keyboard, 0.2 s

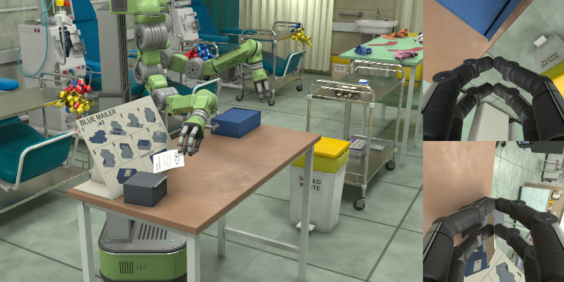R -90 650 1805, -27 52 -81, -15 -86 -49, 0, tips 18 -4 146, 18 9 146, -18 7 147, -18 -6 147. L 262 660 2606, 25 96 -10, -10 13 99, 0, tips 19 6 148, 18 -7 148, -18 -7 147, -18 7 147. Base. Camera 794, 0 32 95, 100 0 0

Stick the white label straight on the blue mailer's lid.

R> d39 r1 w28 i8 q11 l2 L> thumb 0 -3 -1 index 0 3 -2 middle 0 0 -2 ring 0 -1 -2
